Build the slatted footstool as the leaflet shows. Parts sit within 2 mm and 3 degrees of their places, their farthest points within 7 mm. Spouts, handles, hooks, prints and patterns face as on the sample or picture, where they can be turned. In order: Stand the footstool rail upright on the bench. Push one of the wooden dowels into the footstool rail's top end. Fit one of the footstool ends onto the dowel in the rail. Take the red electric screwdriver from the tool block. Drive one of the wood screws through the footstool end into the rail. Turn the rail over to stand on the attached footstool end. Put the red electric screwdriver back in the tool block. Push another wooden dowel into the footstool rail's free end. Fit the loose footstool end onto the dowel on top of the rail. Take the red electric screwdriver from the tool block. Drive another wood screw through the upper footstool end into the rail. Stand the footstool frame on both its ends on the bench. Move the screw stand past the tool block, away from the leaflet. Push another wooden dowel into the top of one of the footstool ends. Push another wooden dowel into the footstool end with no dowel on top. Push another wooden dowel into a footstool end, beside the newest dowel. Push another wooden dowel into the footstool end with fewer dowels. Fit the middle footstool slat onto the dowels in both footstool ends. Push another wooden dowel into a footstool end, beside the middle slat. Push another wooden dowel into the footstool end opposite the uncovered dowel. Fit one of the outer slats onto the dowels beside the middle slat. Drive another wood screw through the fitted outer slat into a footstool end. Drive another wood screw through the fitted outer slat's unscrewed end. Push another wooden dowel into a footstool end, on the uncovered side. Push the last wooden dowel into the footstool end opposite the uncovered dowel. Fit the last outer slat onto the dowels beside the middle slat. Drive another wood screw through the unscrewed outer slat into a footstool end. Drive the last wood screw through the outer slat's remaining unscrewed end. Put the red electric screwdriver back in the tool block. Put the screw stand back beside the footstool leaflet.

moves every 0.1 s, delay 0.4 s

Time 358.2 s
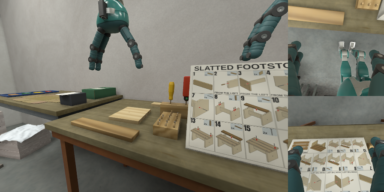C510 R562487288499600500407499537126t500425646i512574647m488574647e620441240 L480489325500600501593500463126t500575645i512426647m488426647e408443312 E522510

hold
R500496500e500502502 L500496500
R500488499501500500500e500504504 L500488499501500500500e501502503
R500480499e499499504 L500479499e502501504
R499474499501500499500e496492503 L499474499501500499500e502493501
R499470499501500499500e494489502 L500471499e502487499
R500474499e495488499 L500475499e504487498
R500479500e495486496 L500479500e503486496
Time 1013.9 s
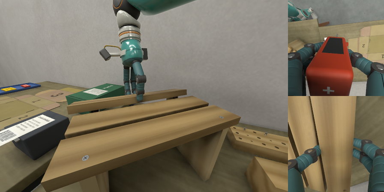C522 R494527319508597477462524589053t500466644i512536646m488536646e549463287 L389465291503600496416505554034t500523643i512472647m488472647e369439228 E500522

R503499500508501503500
R503500500506501502500
R502501500504501502500
hold
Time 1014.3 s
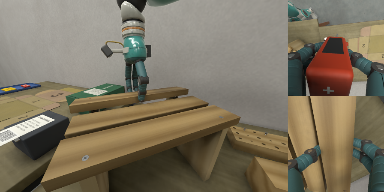C522 R495526319503599489463511592053t500466644i512536646m488536646e558459287 L389465291503600496416505554034t500523643i512472647m488472647e369439228 E500522

hold
hold
R500500499501500500500
R500502499501500499500
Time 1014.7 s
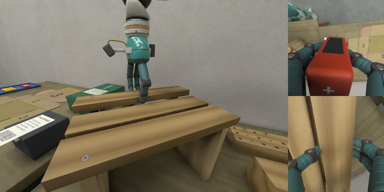C522 R496526320499600499464501593053t500466644i512536646m488536646e564458287 L389465291503600496416505554034t500523643i512472647m488472647e369439228 E500522

R501503500
R501504500
R501504500
R500505499
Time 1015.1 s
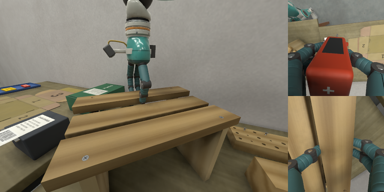C522 R496526320498600500464499593053t500466644i512536646m488536646e564458287 L389465291503600496416505554034t500523643i512472647m488472647e369439228 E500522

R500506499
R500505499
hold
hold
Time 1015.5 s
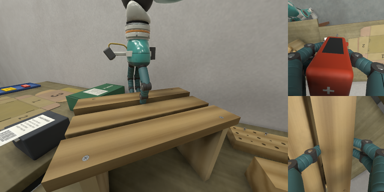C522 R496527320499600500465500594052t500466644i512536646m488536646e564459287 L389465290503600496416505554034t500523643i512472647m488472647e369439228 E500522

hold
hold
R500504499502499499500
R500505499
hold
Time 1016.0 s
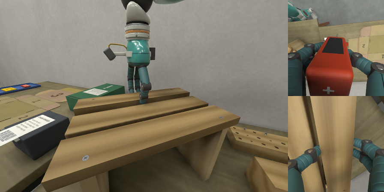C522 R496528320499600499465500594052t500466644i512536646m488536646e564459287 L389466291503600496416505554034t500523643i512472647m488472647e369439228 E500522

hold
hold
Rt500547478
hold
hold
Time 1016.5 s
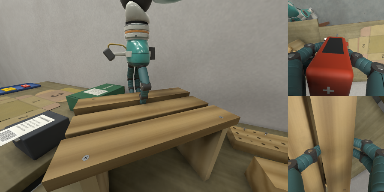C522 R496528320500600500464500593052t500466644i512536646m488536646e563459287 L389466291503600496416505554034t500523643i512472647m488472647e369439228 E500522

R500504500t500526493i500477495m500477495
R500502500t500500499i500499500m500499500
R500502501t500499500i500501500m500501500
R500501501t500497500i500503500m500503500
R500500501t500496501i500503500m500503500
R500499501i500503500m500503500
R500498500i500501500m500502500 Lt500458475i500541481m500541482
R500497499t500497500
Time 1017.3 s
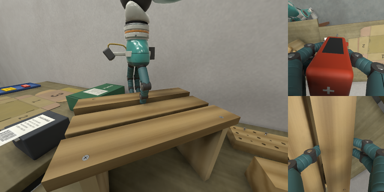C522 R496527320500600500464500593055t500465644i512537647m488537647e563459287 L389465291503600496416505554034t500523643i512472647m488472647e369439228 E500522

Rt500497500
hold
hold
hold
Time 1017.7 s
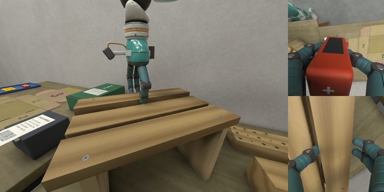C522 R496527320500600501464499593060t500462644i512540647m488540647e563458287 L389465291503600496416505554034t500523643i512472647m488472647e369439228 E500522

hold
hold
R501501499
hold
hold
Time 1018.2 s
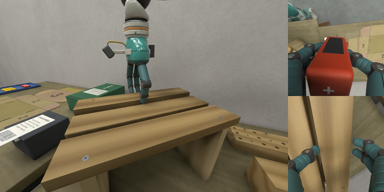C522 R496526320500600501464499593062t500461644i512540647m488540647e563458287 L389465290503600496416505554034t500524643i512472647m488472647e369439228 E500522

R500497499
R500493498
R499487498
R496484499
R485486498t500499501
R472490496
R461495495
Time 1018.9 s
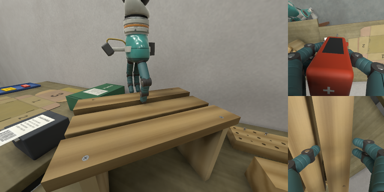C522 R496524320500600501464499593063t500460644i512540647m488540647e563457287 L389465291503600496416505554034t500524643i512472647m488472647e369439228 E500522

R456498494499500500500e456500496
R454500494
R456501494
R467506495
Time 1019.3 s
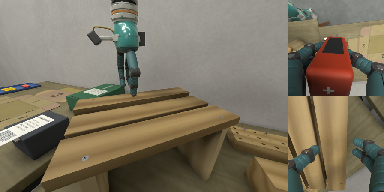C522 R487519318500600501464499593064t500459645i512540647m488540647e558455287 L389465291503600496416505554034t500524643i512472647m488472647e369439228 E500522

R480511497
R492509499
R498503500
hold
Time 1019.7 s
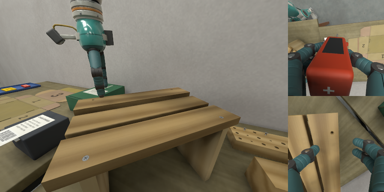C522 R468519316501600500464501593064t500459645i512540647m488540647e538456284 L389465291503600496416505554034t500524643i512472647m488472647e369439228 E500522

hold
hold
hold
hold
R501500501
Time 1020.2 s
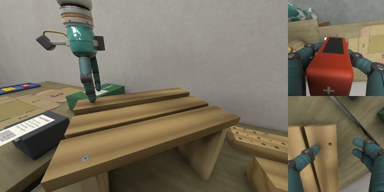C522 R465522315500600500464500593064t500459645i512540647m488540647e532459283 L389465290503600496416505554034t500524643i512472647m488472647e369439228 E500522

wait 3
R500502500
R500507500
R500511500
R500511500
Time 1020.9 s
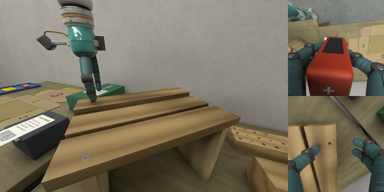C522 R465522315500600500464500593064t500459645i512540647m488540647e533459283 L389465291503600496416505554034t500524643i512472647m488472647e369439228 E500522

R500511500
R500513500
R500514500t500500501
R500515500
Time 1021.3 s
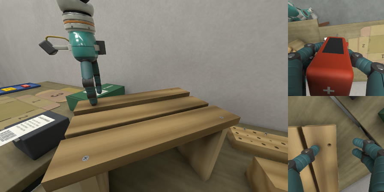C522 R465525316500600500464500593064t500459645i512540647m488540647e532460283 L389465290503600496416505554034t500524643i512472647m488472647e369439228 E500522

R500516500
R500517500
Rt500499502
R499517501t500498503
